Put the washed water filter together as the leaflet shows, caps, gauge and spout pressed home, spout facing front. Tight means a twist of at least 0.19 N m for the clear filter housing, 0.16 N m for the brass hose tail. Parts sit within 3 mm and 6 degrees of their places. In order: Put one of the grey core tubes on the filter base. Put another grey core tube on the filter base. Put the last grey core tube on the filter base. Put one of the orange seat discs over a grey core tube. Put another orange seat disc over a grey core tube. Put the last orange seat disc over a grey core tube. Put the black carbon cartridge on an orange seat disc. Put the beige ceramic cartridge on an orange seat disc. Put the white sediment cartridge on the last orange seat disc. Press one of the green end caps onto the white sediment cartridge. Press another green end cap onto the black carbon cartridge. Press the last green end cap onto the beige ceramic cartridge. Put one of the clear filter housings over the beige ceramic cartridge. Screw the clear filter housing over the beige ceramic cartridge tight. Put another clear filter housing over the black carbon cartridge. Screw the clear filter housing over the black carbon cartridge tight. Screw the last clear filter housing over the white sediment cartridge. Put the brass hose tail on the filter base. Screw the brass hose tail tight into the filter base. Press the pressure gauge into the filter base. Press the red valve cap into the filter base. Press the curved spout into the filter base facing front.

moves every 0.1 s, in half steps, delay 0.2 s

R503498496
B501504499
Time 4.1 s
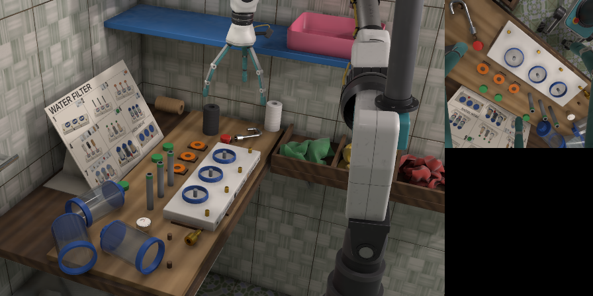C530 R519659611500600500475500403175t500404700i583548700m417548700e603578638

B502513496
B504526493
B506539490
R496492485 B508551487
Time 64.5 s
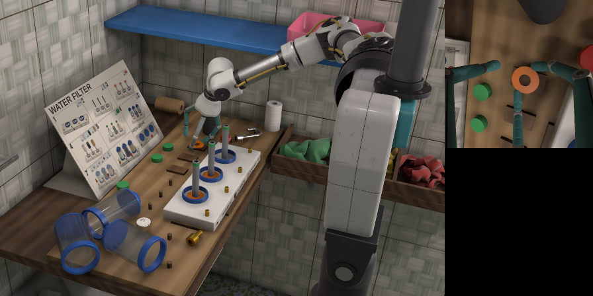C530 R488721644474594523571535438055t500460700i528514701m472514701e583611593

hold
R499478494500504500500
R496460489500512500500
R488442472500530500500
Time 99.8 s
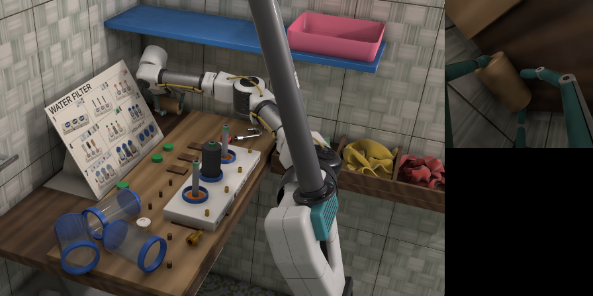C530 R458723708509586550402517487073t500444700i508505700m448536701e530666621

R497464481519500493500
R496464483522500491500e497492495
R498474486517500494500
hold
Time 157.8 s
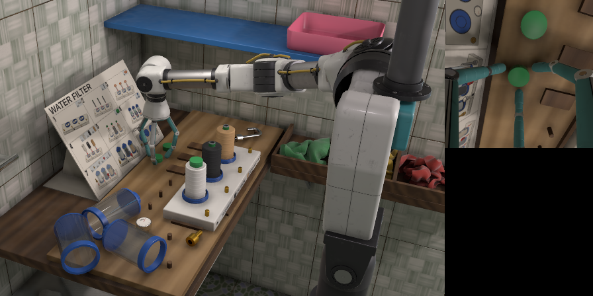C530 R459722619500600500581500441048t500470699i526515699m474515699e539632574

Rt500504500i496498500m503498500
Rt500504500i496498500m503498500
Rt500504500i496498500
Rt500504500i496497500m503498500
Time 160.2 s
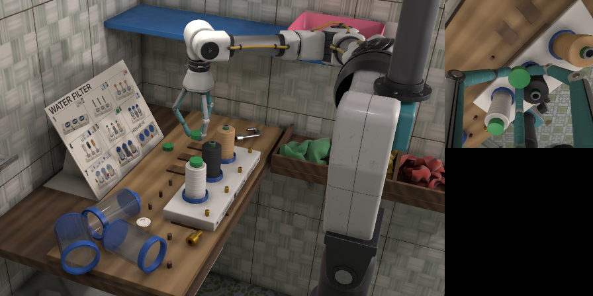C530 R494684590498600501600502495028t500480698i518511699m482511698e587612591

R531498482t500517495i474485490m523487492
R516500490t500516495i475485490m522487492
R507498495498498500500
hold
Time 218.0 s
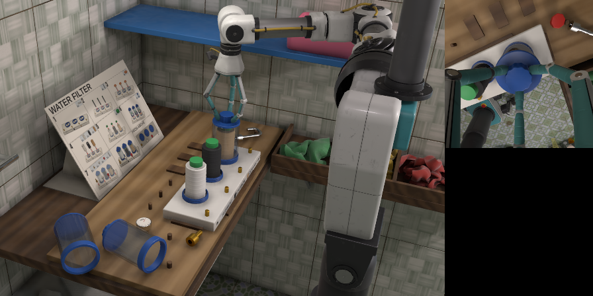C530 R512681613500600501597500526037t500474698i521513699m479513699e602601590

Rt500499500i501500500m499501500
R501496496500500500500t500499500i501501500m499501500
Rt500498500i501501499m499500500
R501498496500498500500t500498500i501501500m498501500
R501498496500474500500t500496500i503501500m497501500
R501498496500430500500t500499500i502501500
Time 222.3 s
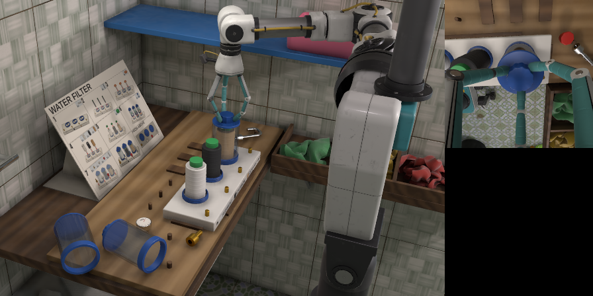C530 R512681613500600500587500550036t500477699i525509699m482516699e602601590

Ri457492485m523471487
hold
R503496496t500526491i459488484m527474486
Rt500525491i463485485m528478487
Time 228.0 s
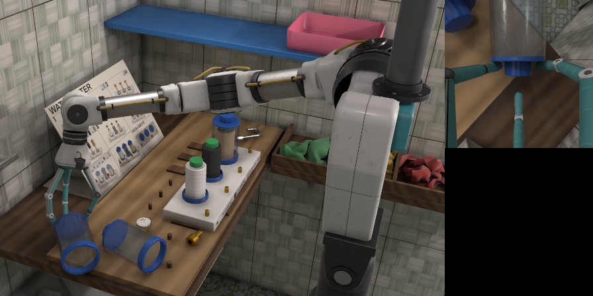C530 R412715525491594468401495511062t500463699i533519699m468519699e510632549

Rt500505500i495497500
Rt500506500i494497500
Rt500506500i494496500
Rt500506500i494496499
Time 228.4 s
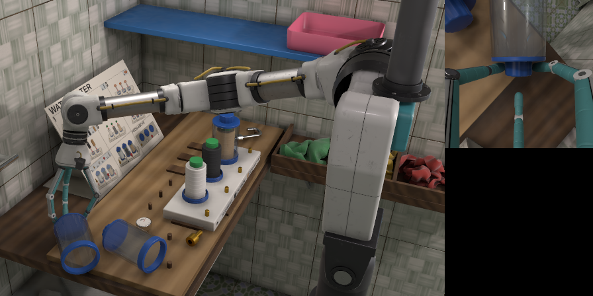C530 R412715525491594468401495511052t500470700i526516701m468519699e510632549

Rt500504500
hold
Ri495495499
hold
hold
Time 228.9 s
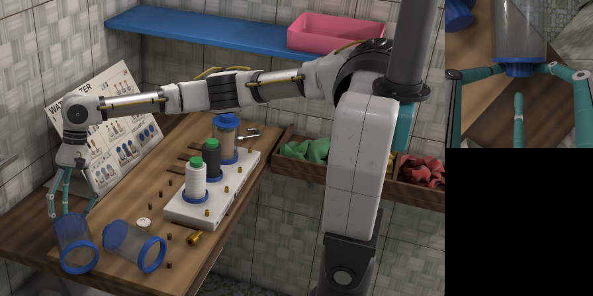C530 R412715525492594468401495511052t500471701i525516701m468519699e510632549

R506472487504500501500
R512448473508500503500
R519426456511500506500
R524422445511500506500
R524428443511500506500e510482526
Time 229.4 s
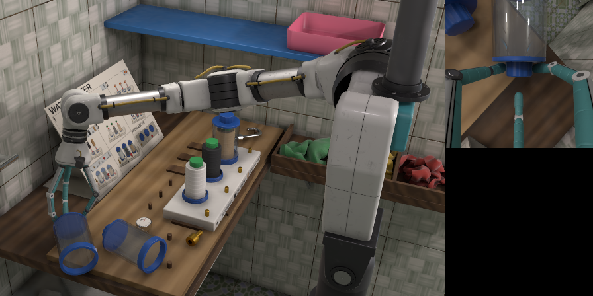C530 R413711523491595471401494511051t500470701i525516701m468519699e512631553

R522440445510500503500e507480519
R522450449510500503500
R524458449508500503500
R524460449508500503500
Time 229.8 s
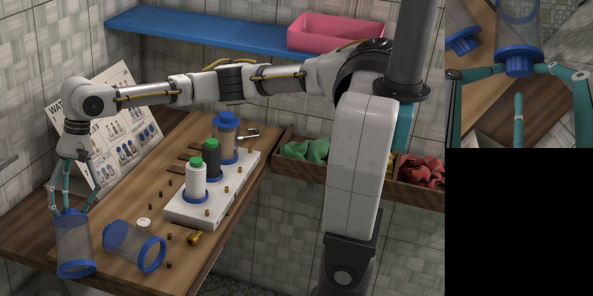C530 R416699515488597477401490510051t500470701i525516701m468519699e514628557

R524466447506500503500
R524470443506500503500
R525476441508500503500
R525482439508498503500
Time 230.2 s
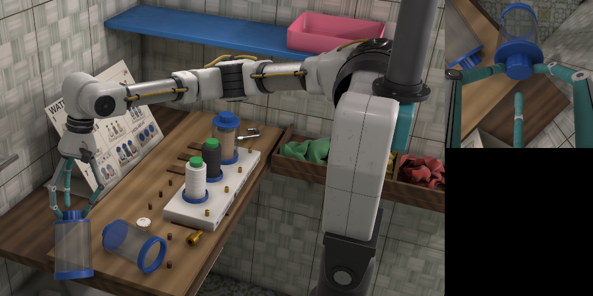C530 R420694507486597482401487510051t500470701i525516701m468519699e515628557

R525486441
R524490445506500501500
R521494451
R519496454504500501500
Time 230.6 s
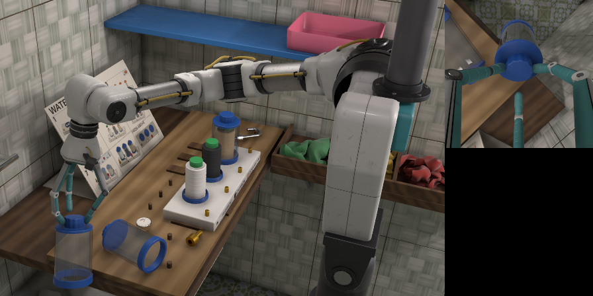C530 R424691497484598486401485508051t500470701i525516701m468519699e513628556

R518498460504500503500
R515500466504500503500
R515500470504500503500
R512500471
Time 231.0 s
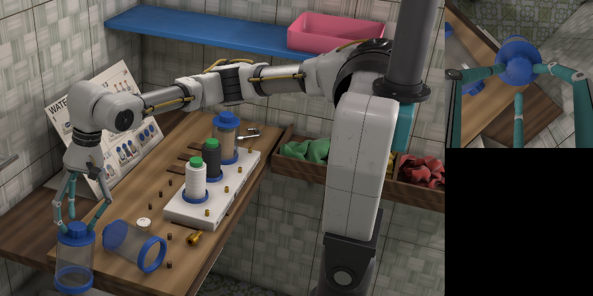C530 R427691490483598488402484508051t500470701i525516701m468519699e512630554

R512500473504500501500
R512496475
R509488479
R506480485502500502500
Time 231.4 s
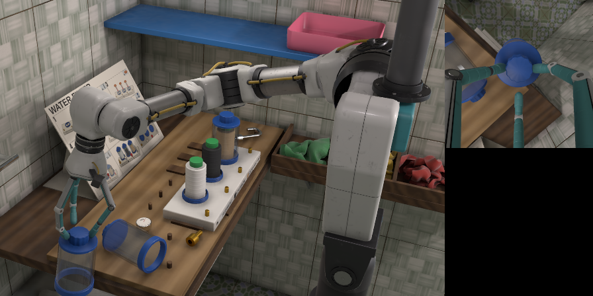C530 R429691486482598490402483508051t500470701i525516701m468519699e511630552

R503474490
R503470496
R500470498
R500470498
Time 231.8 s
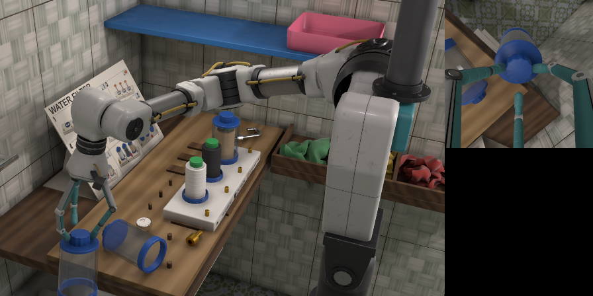C530 R430689484481598491402482508051t500470701i525516701m468519699e510629552

R502472498
R503478496
hold
hold
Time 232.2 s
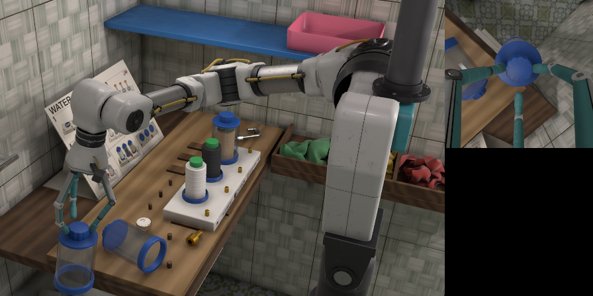C530 R430684484481598491402482508051t500470701i525516701m468519699e510627552

hold
R494494501
R487492506e496488501
R478490513
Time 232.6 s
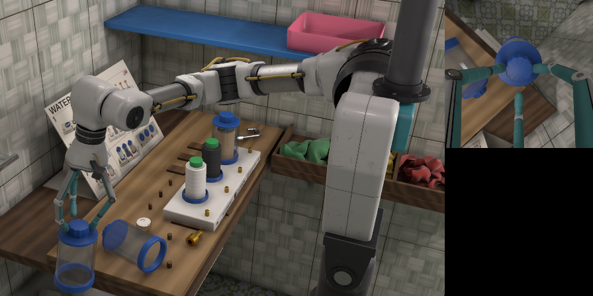C530 R430684484481598491402482508051t500470701i525516701m468519699e510627552

R471488520502498498500
R465486529504498499500
R462484539505498497500
R465486549506498499500
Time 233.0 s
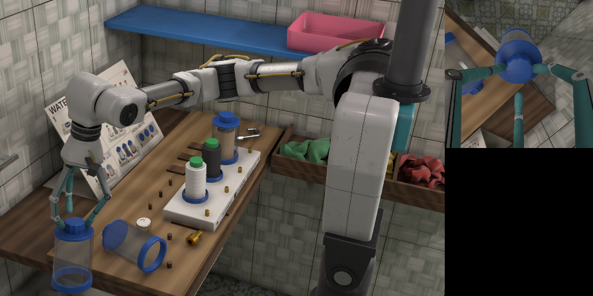C530 R426683487482598492402483507051t500470701i525516701m468519699e508624551

R467486558506498499500
R475490561506498499500
R481492564506498499500
R489494565506498499500
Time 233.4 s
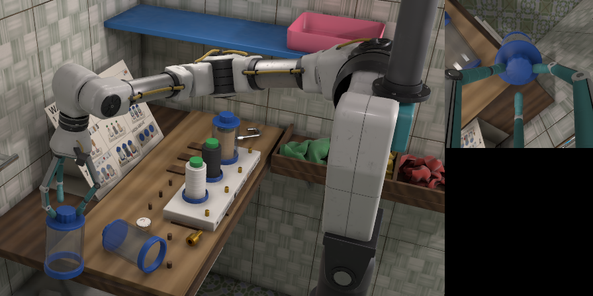C530 R420681496483598495401484505051t500470701i525516701m468519699e507621551

R494496566506498499500
R500496567506498499500
R504498567507498497500e517486525
R509500566
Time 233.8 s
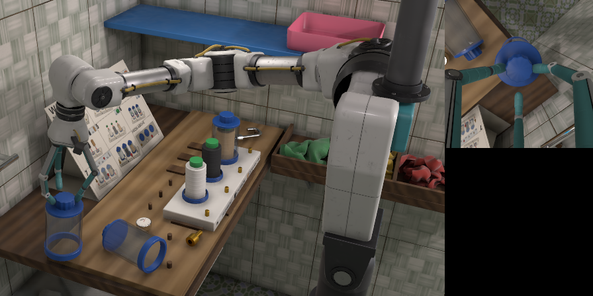C530 R417680508484599498401484504051t500470701i525516701m468519699e509620554

R513502565505498497500
R517502565506498499500
R521502564506498499500
R525502562506498499500
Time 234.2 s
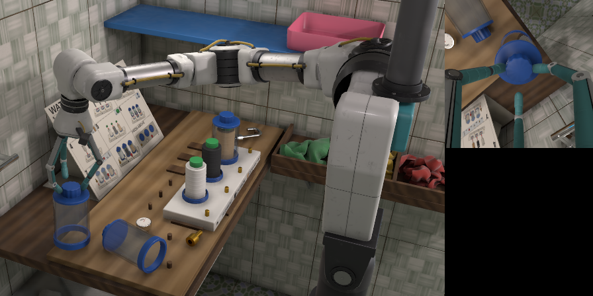C530 R419681520486599501401486502051t500470701i525516701m468519699e512618559

R528502561507498497500
R530504559507498497500
R534504558507498497500
R538506556505498497500e538496534
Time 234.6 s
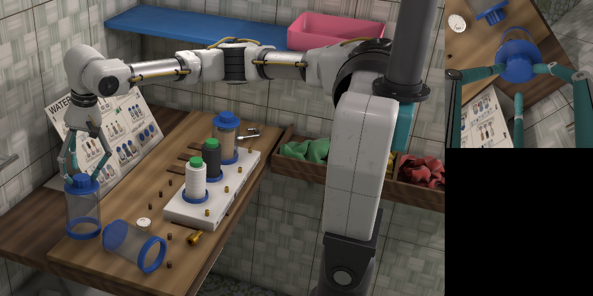C530 R423682531487599504401487500051t500470701i525516701m468519699e517618564

R541504554505498497500e540494534
R543504551505498497500e541494534
R544502543506498499500
R543500535506498499500
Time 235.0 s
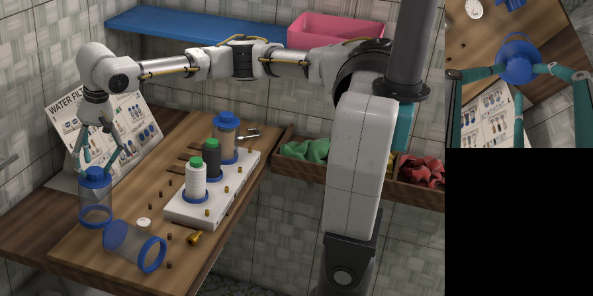C530 R429684541488599507401489499051t500470701i525516701m468519699e524617570

R541498524504498499500
R534496515
R525496506
R516494502
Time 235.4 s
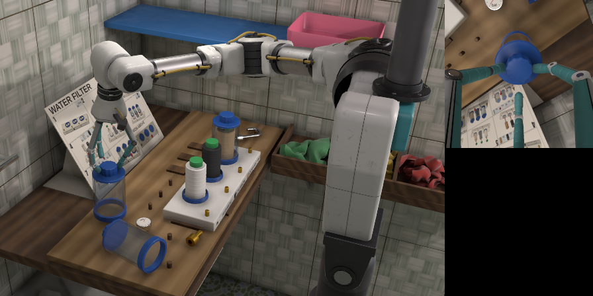C530 R436685548489599509401489497051t500470701i525516701m468519699e530617574

hold
hold
hold
R503506496
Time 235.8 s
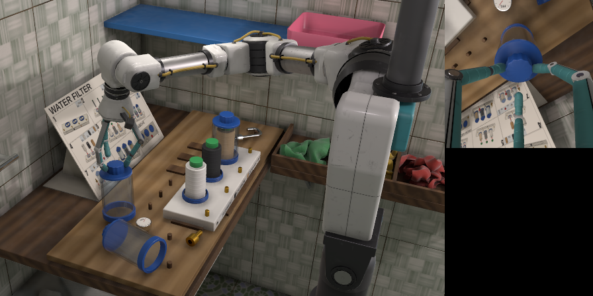C530 R438684549489599509401489497051t500470701i525516701m468519699e532617575

R503514494
R506518487
R507510481
R507504483
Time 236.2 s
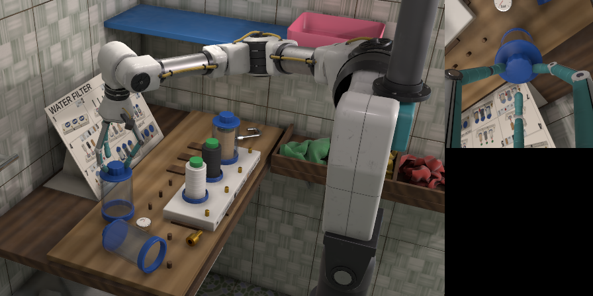C530 R439686548489599509401490497051t500470701i525516701m468519699e532618575

hold
hold
hold
Rt500503499i497496499
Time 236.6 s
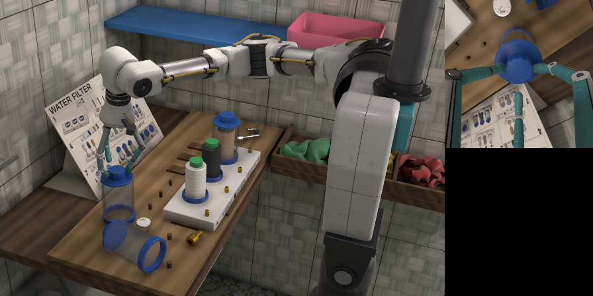C530 R439687546489599509401490497051t500470701i525516701m468519699e532619575

R502498498500502500500t500501500i499499500
Rt500499500i501500500
Rt500498500i501501500m499501500
Rt500498500i502501500m498501500
R501498496t500497500i502501500m497502500
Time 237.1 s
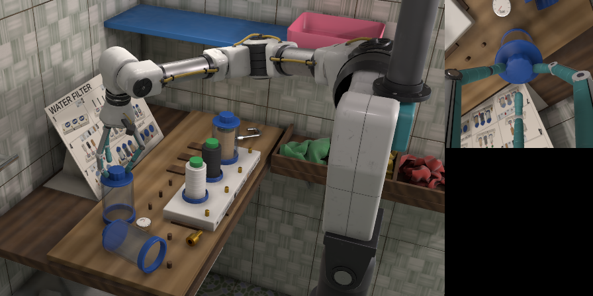C530 R439687546490599509401490498055t500468701i526518701m467519699e532619575

Rt500494499i506502499m494503500
Rt500493499i507502499m495503500
Rt500496499i505501499m497502500
R503498496500488498500t500503499i499498499m504498500
R503500492497456490500m506496500
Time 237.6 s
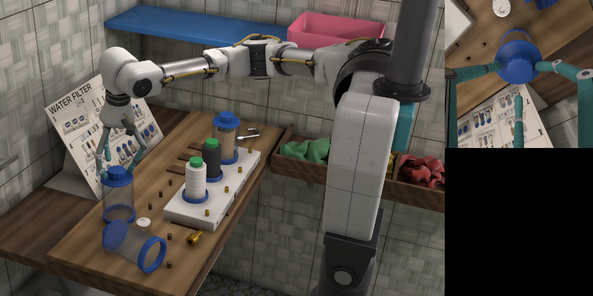C530 R439688546490599509401490498068t500461700i533520700m462522699e532619575

R506502487494422483500t500502499i497498499m502499500
R505502482491398478500t500510498i487493497m511494498
R506502485491402480500t500500501i499500500m503499500e479482491
R504498488492434487500t500498501i503501501m502499501e487484494
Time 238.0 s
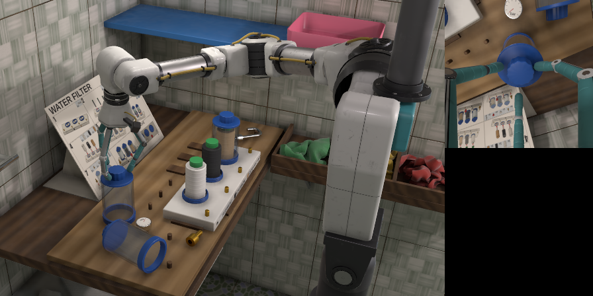C530 R440688545495600504407497463055t500467698i527516699m467519699e530618574

Ri507503502m498501501
R503498496498490498500i503501501
Ri500501500
Ri499500500
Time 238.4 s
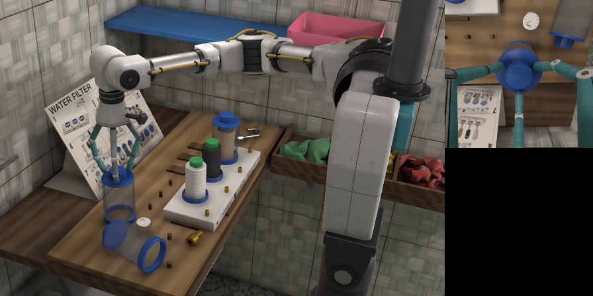C530 R441688543500600500422500438057t500465700i530517700m470518699e528616573

Rt500501500i498499500m501499500
Rt500505500i495497500m504497500
hold
Rt500505500i495497500m504498500
Rt500505500i495497500m504498500
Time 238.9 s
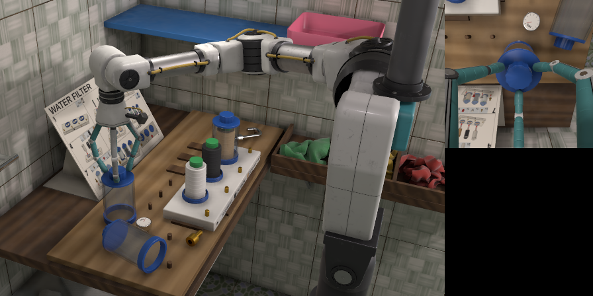C530 R441689543501600500422500438048t500469700i526515700m473515699e528616573

Rt500505500i495497500m504498500
Rt500501500i500499500m504498500
Rm504498500
Rm504498500
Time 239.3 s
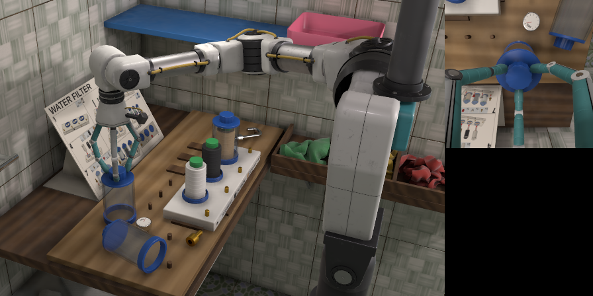C530 R441688543501600500422500438041t500472700i524514700m478513699e528616573

Rt500503499i495497498m502499499
Rt500514496i481489494m514491495
Rt500525492i469483488m527484489
Rt500529490i464479485m533481485
R502480498500496502500
R504458499500490500500t500527491i466477485m533481485
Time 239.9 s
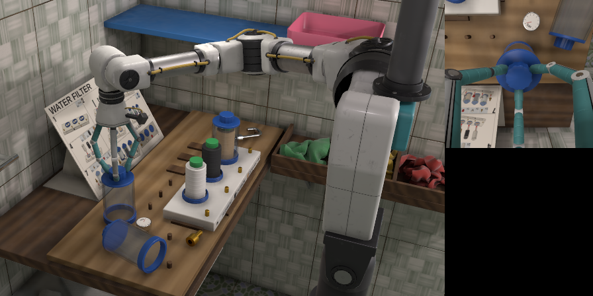C530 R441689543501600500422500438037t500475699i522514699m480512699e528616573

R515432508500470500500
R527416520502448500500
R543410535500430500500
R554410542500420500500
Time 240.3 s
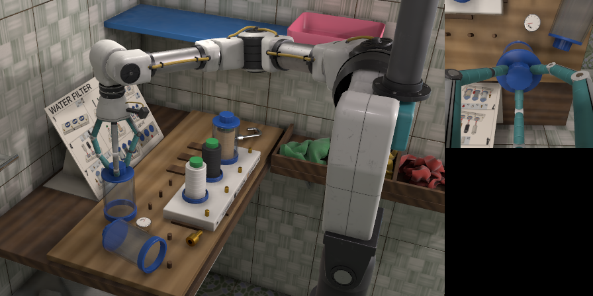C530 R442682544500600500428500430036t500475698i522514699m480512699e530612575

R564416550500416500500
R567422552500414500500
R571426553500414498500e569464536
R575430553500416498500e574462535
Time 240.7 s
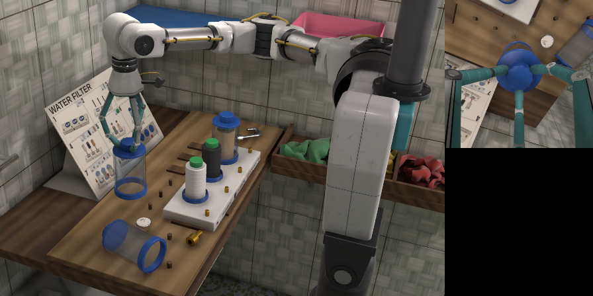C530 R451668552500600500467500406036t500475698i522514699m480512699e539605582

R577436556500416498500
R579440556500416498500
R582444558500414498500
R583448557500414500500
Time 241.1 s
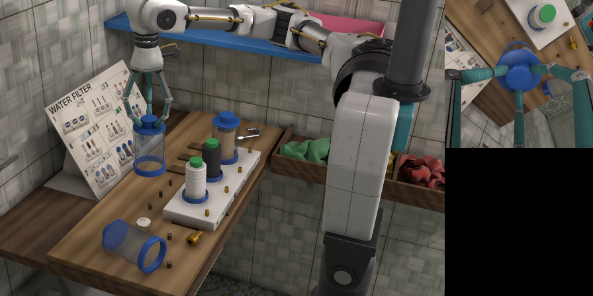C530 R464657562500600500517500401036t500475698i522514699m480512699e552599588

R587454557500414500500
R587456557502416500500
R591464558502416498500
R593468558502416498500
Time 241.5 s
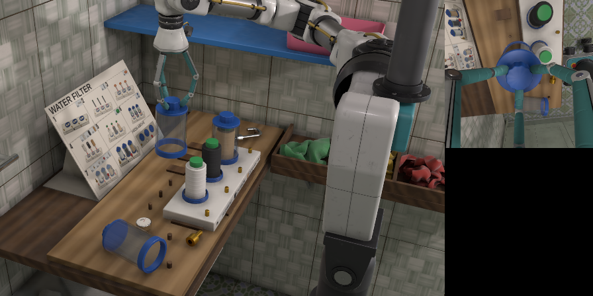C530 R478649572500600500562500422036t500475698i522514699m480512699e567597591

R591480554500418498500e600486506
R590492549500422500500
R574506535500434500500
R552518518500448498500t500526492i466476485
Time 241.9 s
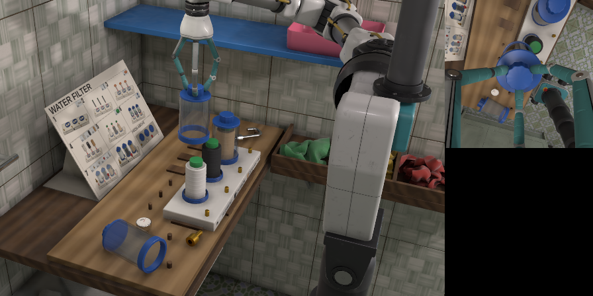C530 R493644583500600501592500460036t500475698i522514699m480512699e583595593

R528518504500468498500
R510512497
hold
hold
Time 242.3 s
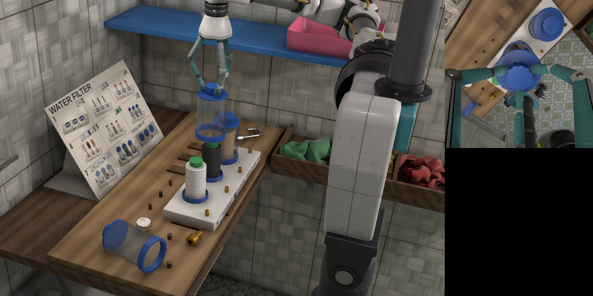C530 R502648587500600501599500488036t500475698i522513699m481512698e591595592

hold
R501506494502500500500
R501520492
R503548492502500498500
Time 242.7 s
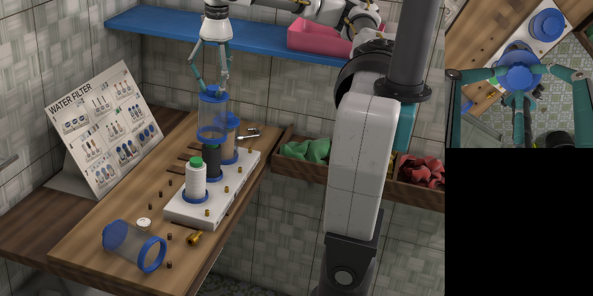C530 R502648587501600501599500488036t500475698i522513699m481512698e591595592

R501572494
R503600496
R501612496
R503604496
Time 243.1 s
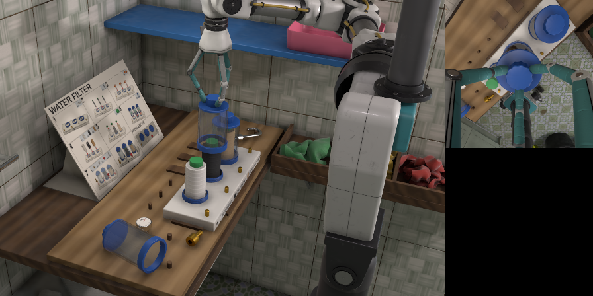C530 R502660586502600502599499488036t500475698i523513699m481512698e591598592

R503584496
R503558496
R503538496
R500518498
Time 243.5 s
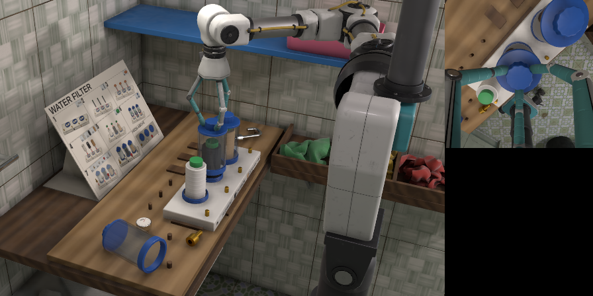C530 R502676586502600501599498488036t500475698i523513699m481512698e592601592

hold
hold
R500498498502546502500
R500498498502594502500
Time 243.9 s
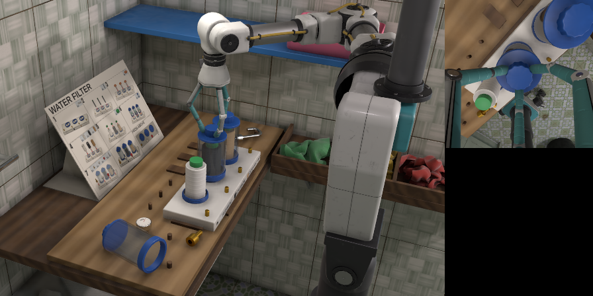C530 R502679586501600502599499488036t500475698i523513699m481512698e592602592

R500498498502632502500i465478484m531479486
R502500498502644502500e500494500
R502500498502646502500
R503498496502646502500
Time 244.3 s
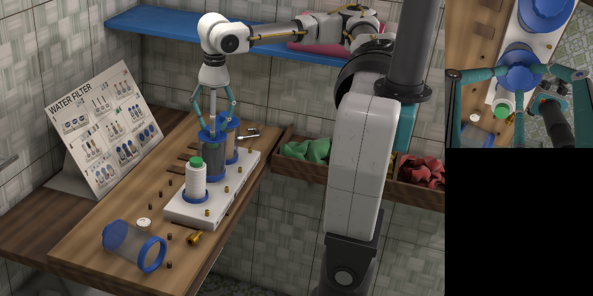C530 R502679586501600502573500432036t500475698i523513699m481512698e592602592

R503500496502646502500
R505500497502646502500
R505498497502646502500
R505498495502646502500
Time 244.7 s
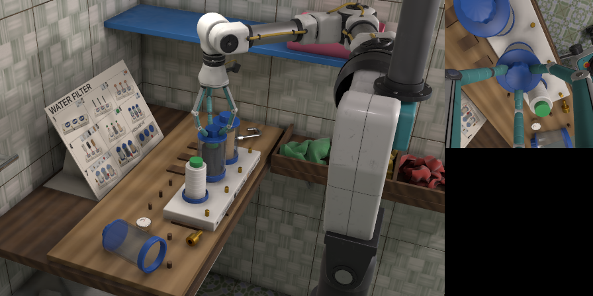C530 R501679586501600502497502400036t500474699i522513699m480511698e592601592

R505498495502648502500
R505498495502648502500
R505500495502646502500
R505500493502646500500e502498500
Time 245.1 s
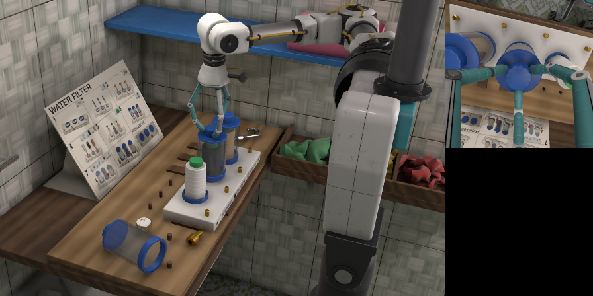C530 R501679587501600502422502438036t500474699i521513699m480511698e592602592

R503498492502646500500i468477486e502498500
R503498492502646502500m534481485e500496500
R503500492502646502500e502498500
R503498490502646502500
